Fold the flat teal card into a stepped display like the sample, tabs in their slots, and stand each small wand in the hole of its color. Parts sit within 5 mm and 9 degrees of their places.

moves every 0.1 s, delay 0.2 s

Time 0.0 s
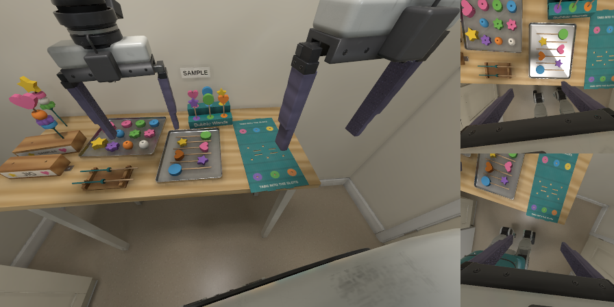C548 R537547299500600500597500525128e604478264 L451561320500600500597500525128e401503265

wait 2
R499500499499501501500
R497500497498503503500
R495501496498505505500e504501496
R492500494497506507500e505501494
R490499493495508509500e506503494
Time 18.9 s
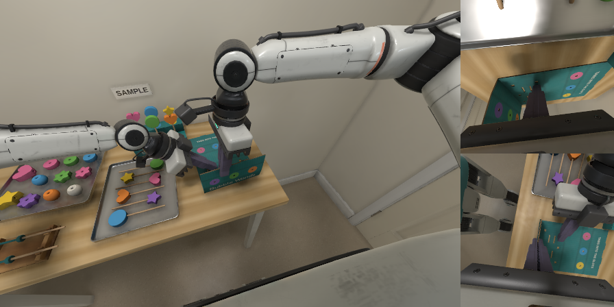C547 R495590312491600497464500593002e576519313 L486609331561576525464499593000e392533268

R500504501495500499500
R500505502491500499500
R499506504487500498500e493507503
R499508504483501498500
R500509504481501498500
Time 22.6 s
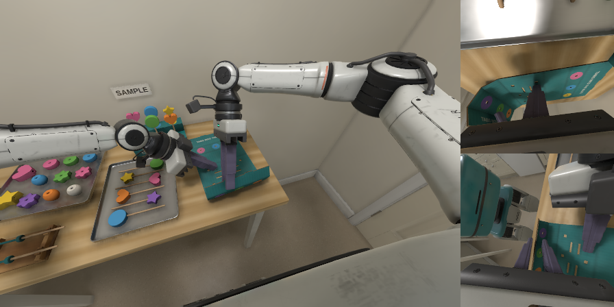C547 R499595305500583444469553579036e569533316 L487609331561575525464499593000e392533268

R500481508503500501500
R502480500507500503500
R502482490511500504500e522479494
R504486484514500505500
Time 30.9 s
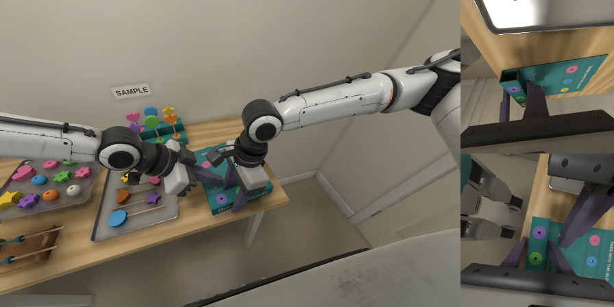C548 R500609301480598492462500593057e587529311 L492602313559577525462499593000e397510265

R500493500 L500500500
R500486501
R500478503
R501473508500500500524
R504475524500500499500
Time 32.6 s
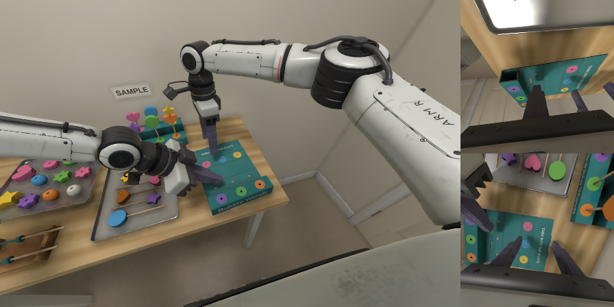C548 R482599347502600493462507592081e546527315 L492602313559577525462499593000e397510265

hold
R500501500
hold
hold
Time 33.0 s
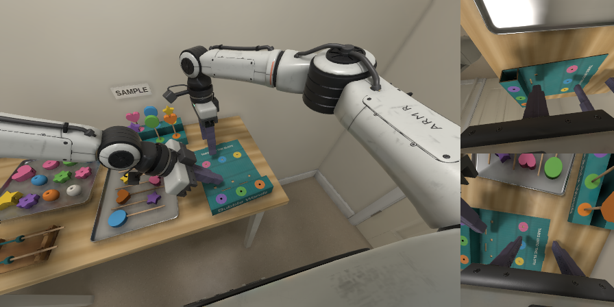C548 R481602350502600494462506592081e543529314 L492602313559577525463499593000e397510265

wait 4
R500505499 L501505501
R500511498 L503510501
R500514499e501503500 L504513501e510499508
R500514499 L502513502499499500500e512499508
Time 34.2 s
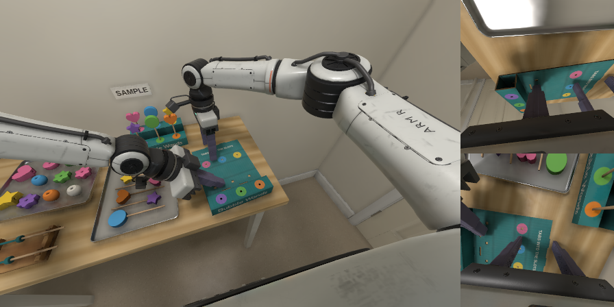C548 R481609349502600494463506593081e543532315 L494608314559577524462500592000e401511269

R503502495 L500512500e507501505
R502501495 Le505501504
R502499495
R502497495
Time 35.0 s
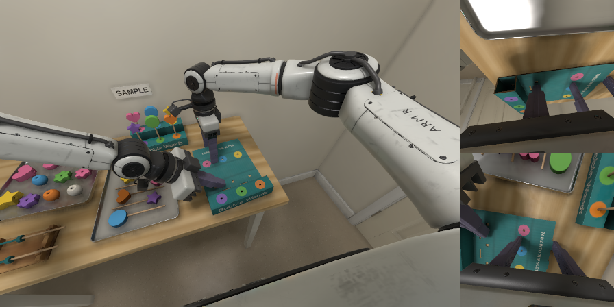C547 R482610347501600496463504593082e547532315 L494609314561576525462500592000e403510270

R500497499
R498500502
R498504503
R499506503 L499512499
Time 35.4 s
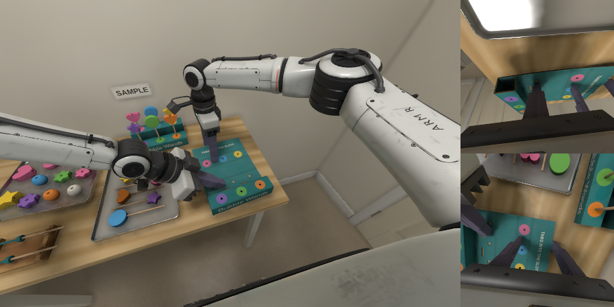C547 R482608348502600496463505593081e546531315 L494609314560576525462500592000e403510270

R500507502
R500508500
R501506499
R502503498
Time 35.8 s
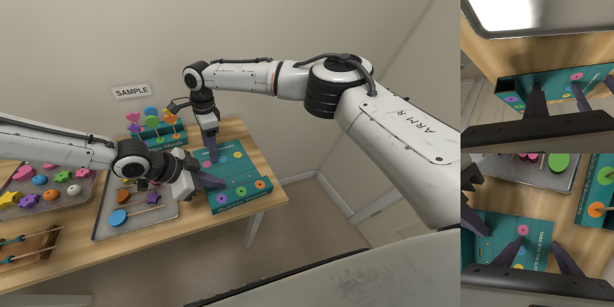C547 R481610348502600494463506593081e544533315 L494609314561575525462499592000e403510270

R502501497
R502501496
R503498495
R503494495
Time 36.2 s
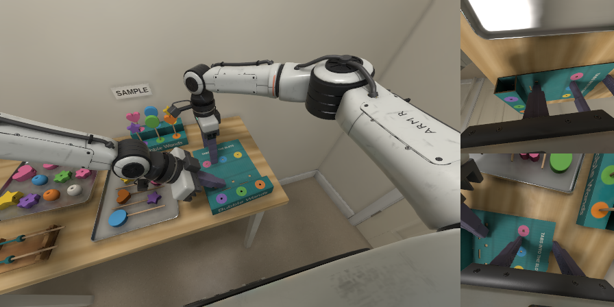C547 R482611347502600495462505593082e546533315 L494609314561575525462499592000e403510270

R502492495
R501492495
R502492494499500500500
R502490493e504490500
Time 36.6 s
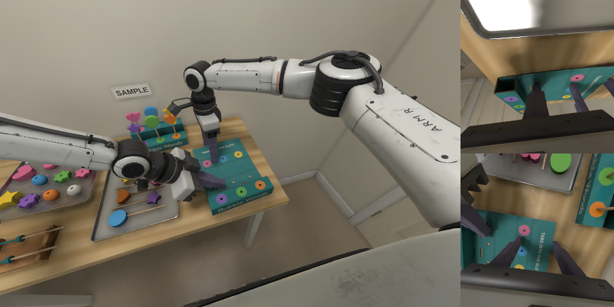C547 R482609347501600496463504593082e547531315 L494609314561575525462500592000e403510270

R503489493
R503489492498499499500
R503487491
R504485489
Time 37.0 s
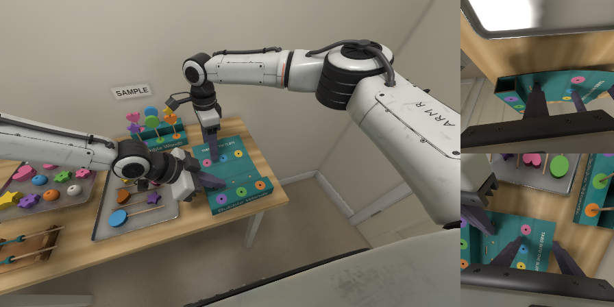C547 R482604346501600497463503593082e549528315 L494610314561575525462500592000e403510270

R505483487498500499500
R505481486
R506480484499499500500
R507479482
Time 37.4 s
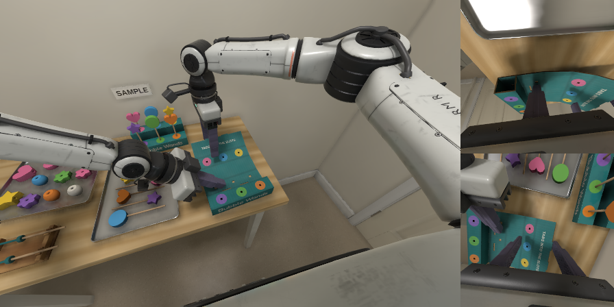C547 R483596344501600498463502593082e552524315 L494609314561575525462500592000e403510270

R508478480e512485497
R509479478499500500500e513483496
R510481477
R510483476499500500500
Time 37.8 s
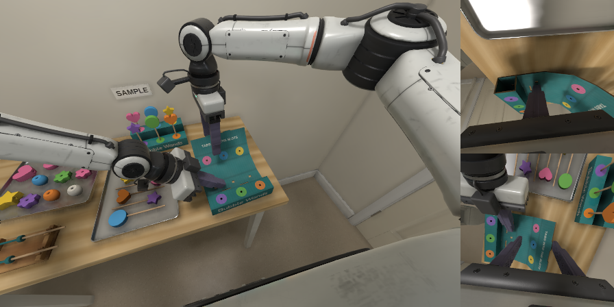C547 R486588338500600499462501593081e557518314 L494609314561575525462499592000e403510270

R510485476
R510488476499500500491
R509494481
R506499487499500501474
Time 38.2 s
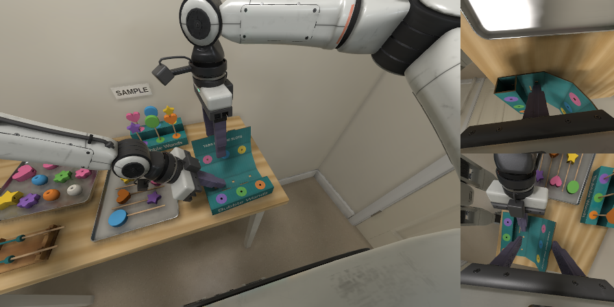C547 R490579328500600500463500593081e564512313 L494609314561575525462499592000e403510270

R503504494498500503500
R501507499497500504483
R500509502497500504500
R500509502498499504462e508504500
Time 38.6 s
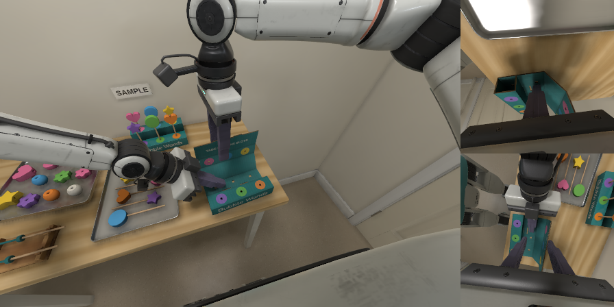C547 R493576320497600500463499593055e570511312 L494609314561575525462499592000e403510270

R500507502498499503500
R499505503498500502500
R499506502
hold
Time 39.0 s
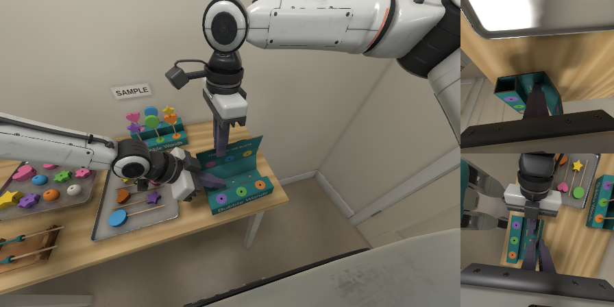C547 R493579321491600498463499593003e573513312 L494609314561575525462499592000e403510270

R500506500
R500506500
hold
hold
R501507498502499502500
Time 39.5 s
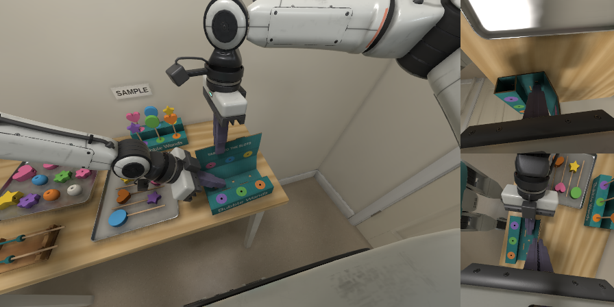C547 R492579322490599498463499593002e573514312 L494609314561575525462499592000e403510270

R501509498505499505500
R502510497509499507500
R503512497511499509500
R503513496512498510500
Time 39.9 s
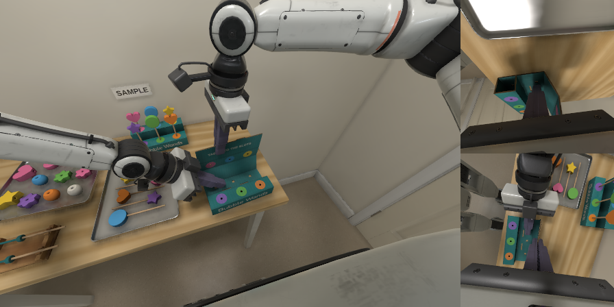C547 R492579321486599506464489593002e576513312 L494609314561575526462499592000e403510270

R504513497512498510500
R503514499512498509500
R502516503512498509500
R501517506510498508500
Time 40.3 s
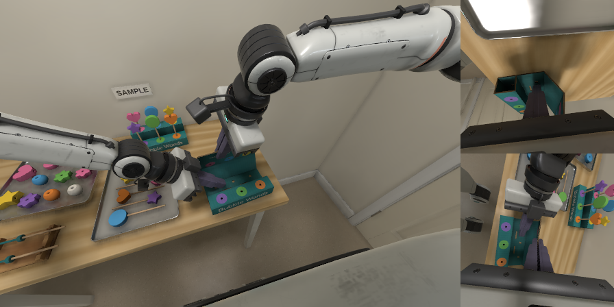C547 R493581320471591529466463586003e586514309 L494609315561575526462499592000e403510270

R501518507509498506500e510512499
R500519508508499505500
R500520509507499504500
R499518511506499504500
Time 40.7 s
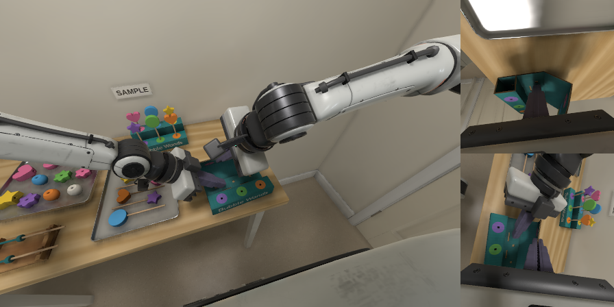C547 R492587322462581544470443577002e590518308 L494609314561575526462499592000e403510270

R498515513506499504500
R497511517505499503500
R495508521505499503500
R495508522
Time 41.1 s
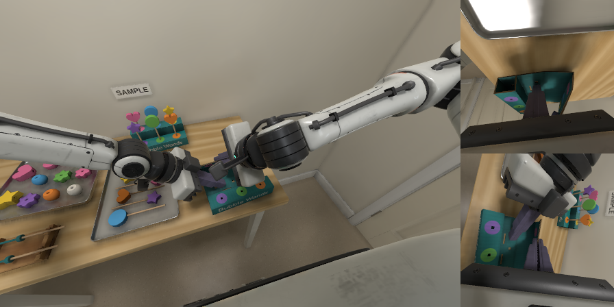C547 R491593325458575551472436571002e589525310 L494609314561575526462499592000e403510270

R495510520504500502500
R496512519
R496515517502500501500
R497514515
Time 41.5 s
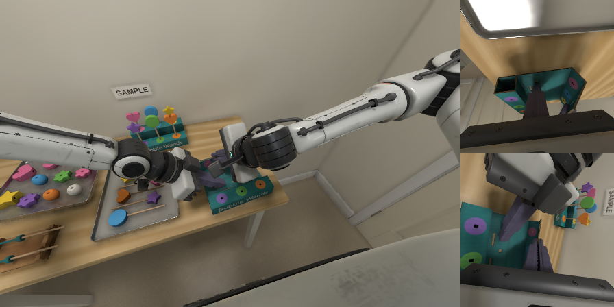C547 R488596332456571556474431567002e588529311 L494609315561575526462499592000e403510270

R499509512498500500500
R501500507495500498500
R503492502493500498500
R504487500493500498500e502479496
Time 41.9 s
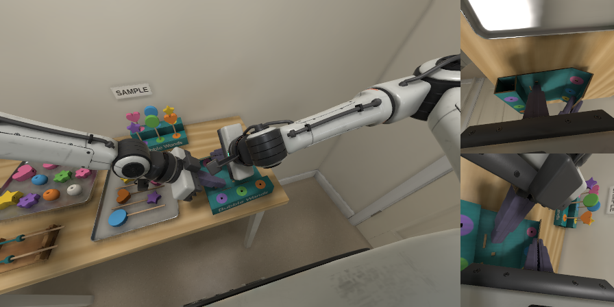C547 R486599336456572555473432568002e587531312 L494609315561575526462499592000e403510270

R504485499493500498500e502480496
R504485497494500498500
R505486495495500498500
R505488494496500498500
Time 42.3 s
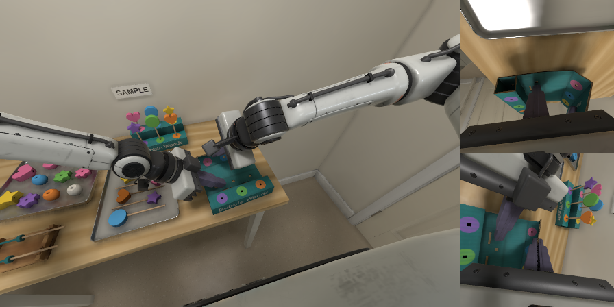C547 R487594334460580545470442576002e587523311 L494609314561575526462499592000e403510270

R505490495497500499513
R504495498
hold
hold
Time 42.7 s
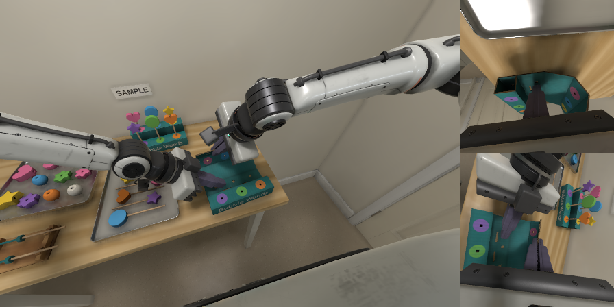C547 R489589330461583541469447579002e588519309 L494609314561575526462499592000e403510270

hold
hold
R500499501499500500540
R502495499499500500540
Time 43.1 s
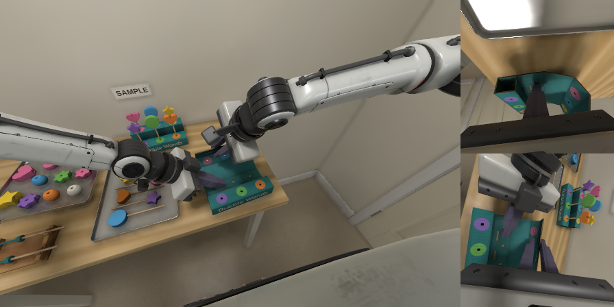C547 R489588330461583541469446579015e589519309 L494609314561575526462499592000e403510270

R504491497500500500540
R506486495499500499525 L498511499
R506481496497500499500 L499510499e505501504
R501479502493500497500 L499505499498501502500e503500502
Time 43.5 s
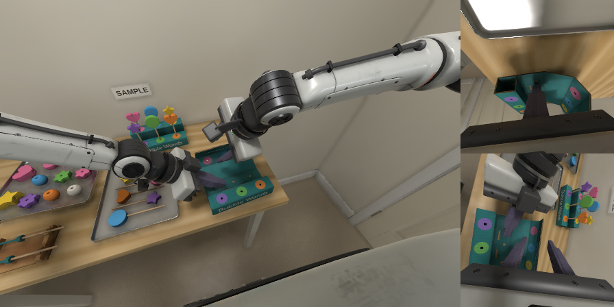C547 R490585329461583540469447579055e590518308 L494609314561575525462499592000e403510270

R495479509489500495500 L499499499
R491482513487500495500 L500490499499501501500
R490487516488500495500 L501480499
R489495521490500496500 L501475499
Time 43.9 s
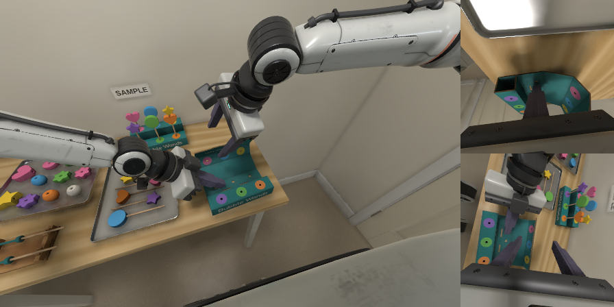C548 R490576330466589530467459585081e589513306 L494609314560577523463501593000e403510269

R489502525492500497500 L502474496
R490505525494500498500 L505482488e505478492
R492504522495501498500 L509491479e519468494
R496502514497501499500 L511498475e529465495
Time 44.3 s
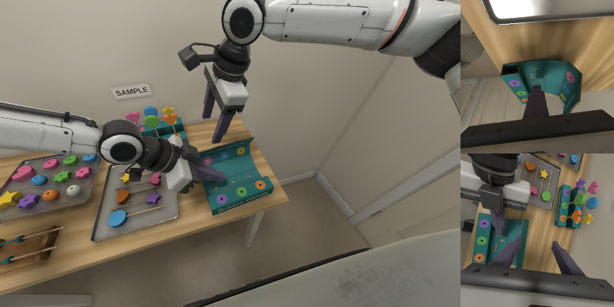C548 R485574340471595515464475590081e579513310 L495598312560577524463500593000e400506265

R498501507499500500500 L509501476e533468496
L506504484
L502507493
L500509498
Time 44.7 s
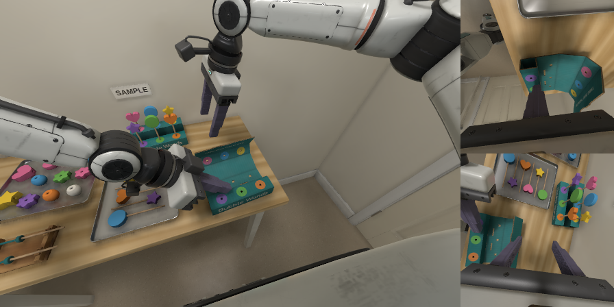C548 R483575345473596511464479591081e572515312 L499597302560577524463500593000e412491263

L500510500
R500500500 L501509500
L500508499e504504505
L500509499e503505505
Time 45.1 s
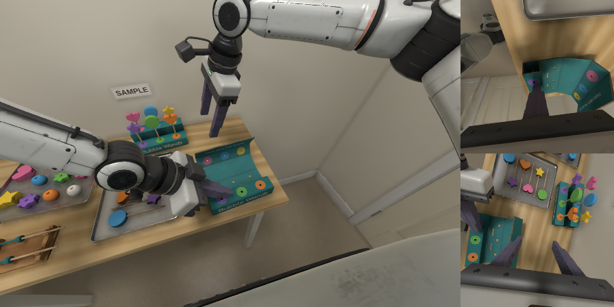C548 R483575345473596511464479591081e572515312 L499600301560576524463500593000e417490265

L500509499e503504504
hold
hold
hold
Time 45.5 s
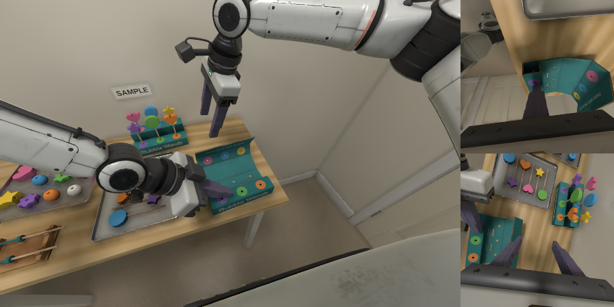C547 R483575345473595511464479591081e572515312 L499600302561576524463500593000e416490265

hold
hold
R500501502
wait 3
R501507502500500499500
R501514503e498502501
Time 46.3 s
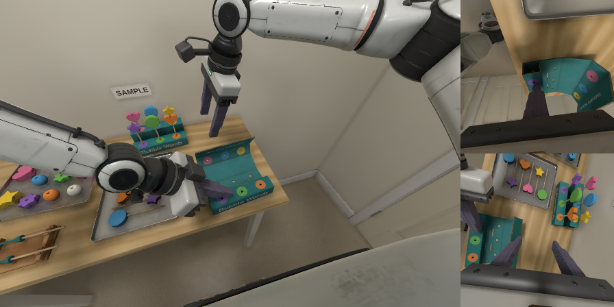C547 R483575346473595511464479591081e572515313 L499600302561576524463500593000e416490265

R500519503e501505501
R501520500e501507502
R503515495
R504507491
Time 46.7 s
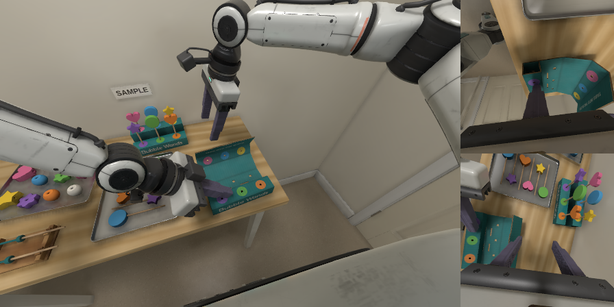C547 R483580346473596512464479591081e572516313 L499600302561576524463500593000e416490265

R506502488499500500500
R506501487498500499500
R506505486495500498500
R506509486492500497500
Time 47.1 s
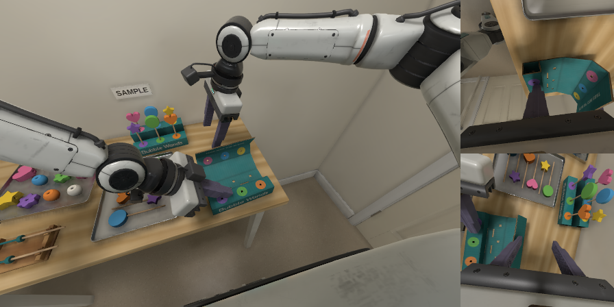C547 R485584342473596511464479591081e575517313 L499600302561576524463500593000e416490265

R505512487490500496500
R505513489489500496500
R504514490489500496500
R504515490490500496500
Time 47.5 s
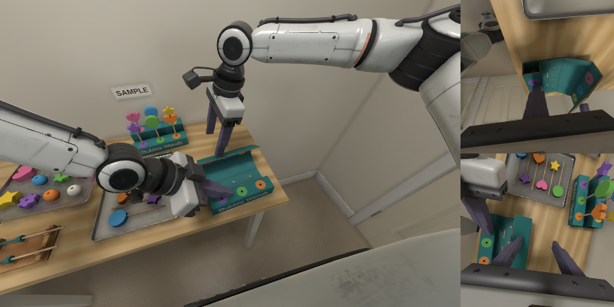C547 R487587336478597501464490593080e574519313 L499600302561576524463500593000e416490265

R504515491491500497500e493505502
R504515492492500497500e493506502
R503514493492500497500e494509502
R503515493492500497500
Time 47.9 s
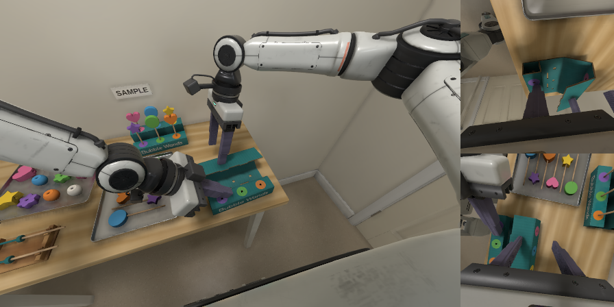C547 R489593331483598486464507593081e571523315 L499600302561576524463500593000e416490265

R503516493492500497500
R503516494492500497500
R503515495492500497500
R503513495493500497485
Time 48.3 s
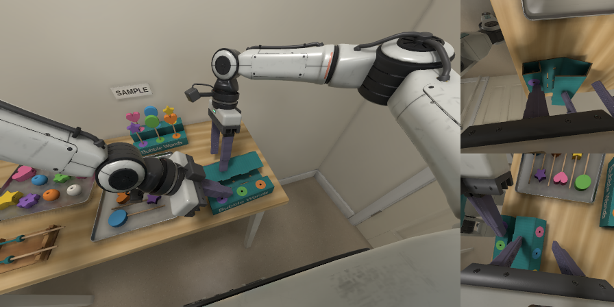C547 R491599328488596474464520591081e567527316 L499600302561576524463500593000e416490265

R503508494496500498500
R503503493499500499475
R504500493
R504500493502500501484
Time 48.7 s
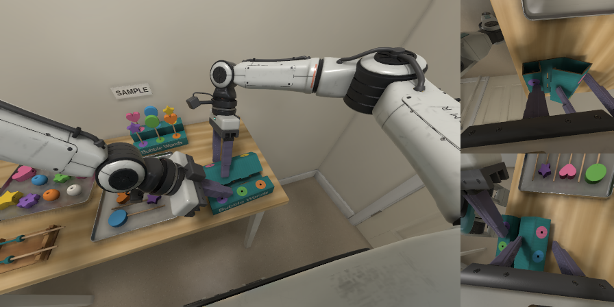C547 R492603325492593464465532588081e564531316 L499600302561576524463500593000e416490265

R505502491502500501500
R504502491502500501494
R504501492503500501500
R504501492505500502500e511492498
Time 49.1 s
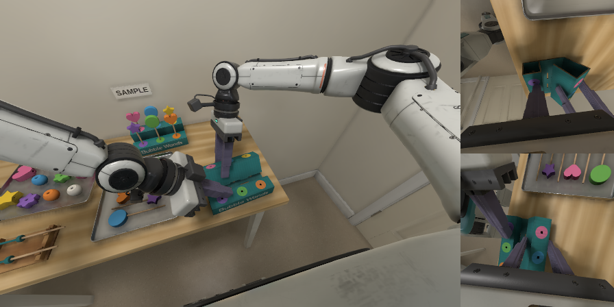C547 R493603322491594466465528589053e568530316 L499600302561576524463500593000e416490265

R504501493506500502500
R504502493507500503492
R503502494509500503500
R503503494509500503500
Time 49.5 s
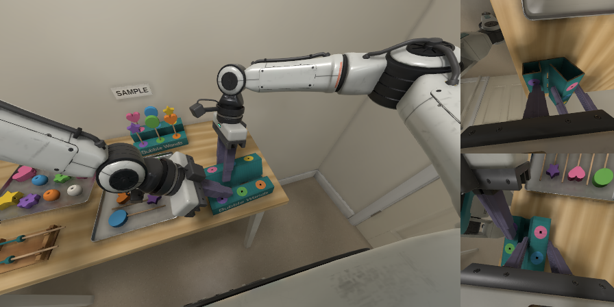C547 R494603319488596474464521591048e573527315 L499601302561576524463500593000e416491266

R503502494509500504500
R503502495508500504500
R502503497505500502500
R501505499
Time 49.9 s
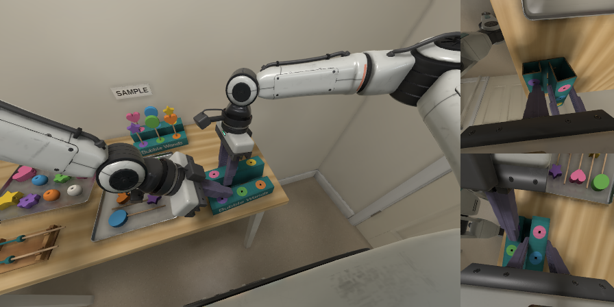C547 R495603316483598488464505593043e580525313 L499601302561576524463500593000e416491265

R501507500
R501509500
R501510499
R501511499
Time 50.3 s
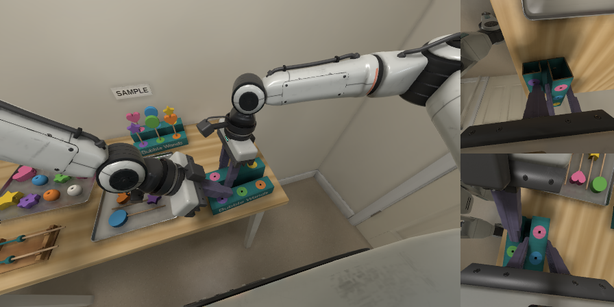C547 R496604315481598493464500593043e582525313 L499601302561576524463500593000e416491266

R502511498
R502510497
R503510496
R503509495
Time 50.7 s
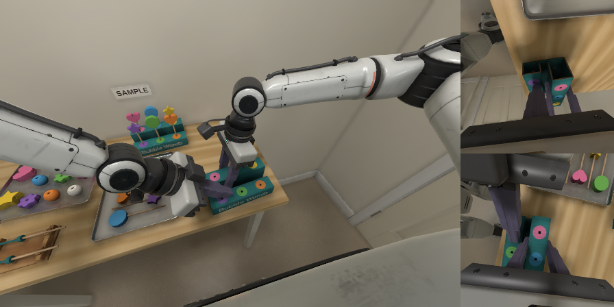C547 R496605315480598493463499593043e582526313 L499601302561576524463500593000e416491266

R503509495499500499500
hold
hold
hold
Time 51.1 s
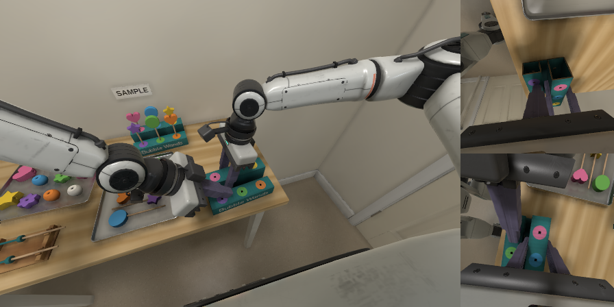C547 R496606315480598494463498593043e582526313 L499601302561576524463500593000e416491265

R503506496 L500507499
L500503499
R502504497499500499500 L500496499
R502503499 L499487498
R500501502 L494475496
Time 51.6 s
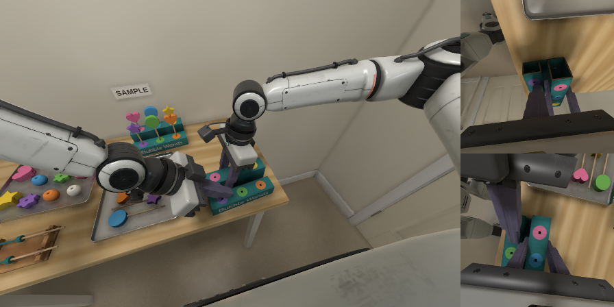C548 R496606315480598494464498593043e582526312 L499600301560576524463500593000e416490265

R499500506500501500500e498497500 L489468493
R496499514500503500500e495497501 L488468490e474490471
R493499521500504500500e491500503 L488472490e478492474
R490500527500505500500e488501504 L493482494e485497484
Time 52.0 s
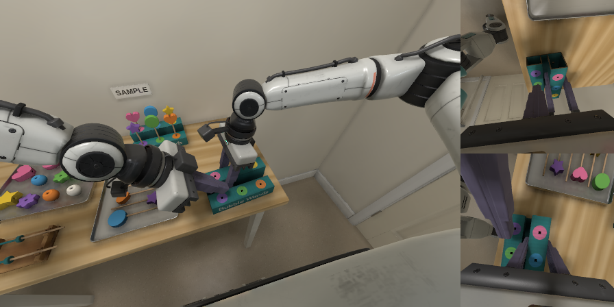C548 R496606316480598494465498594043e582525312 L496589299560577524463500593000e408487257

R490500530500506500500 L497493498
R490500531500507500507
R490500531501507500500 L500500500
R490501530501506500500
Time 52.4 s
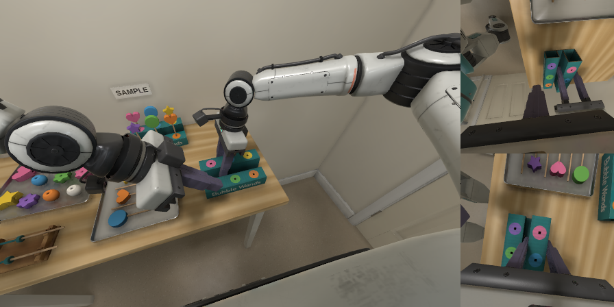C548 R491606328480598495473499596044e577526314 L493582296560577524463500593000e402485249

R490501530501506500500
R491501530501506500500e482503503
R490501530501506500500e481501502
R490501531501507500500e479503502
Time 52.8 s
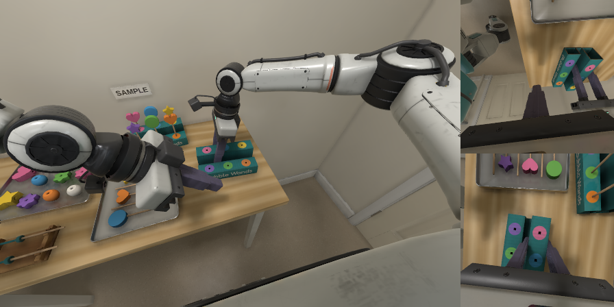C548 R487606342480598497482499598043e570528315 L493582296560577523463500593000e402485249

R490501530500507500500e479505501
R492501527500506500500e479506501
R493501522501504500500e482503500
R495501513501503500500e490501499
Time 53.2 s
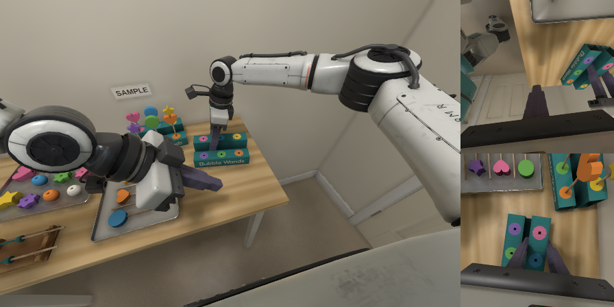C548 R483606355480598499492499600043e561530316 L493582296560577523463500593000e402485249

R498501506501501500512e496502500
hold
hold
hold
